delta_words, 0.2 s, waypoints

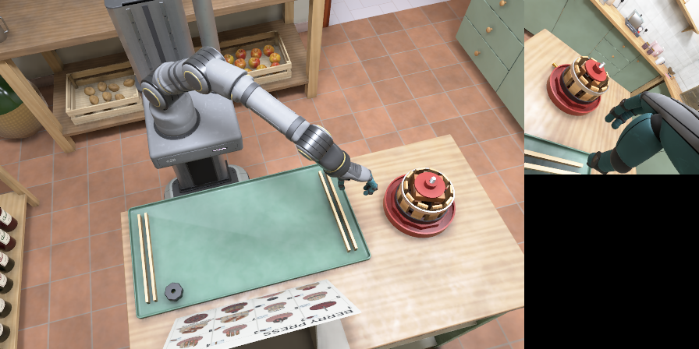R 182 909 504, 1 100 -3, 99 -1 -16, 45, tips 13 11 105, 20 68 105, 5 68 106. Base. Camera 1128, -5 85 52, 100 5 0

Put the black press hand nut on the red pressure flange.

R left 6 up 2 near 3 tipaway 0 open 3t500498500i500502500m500501500
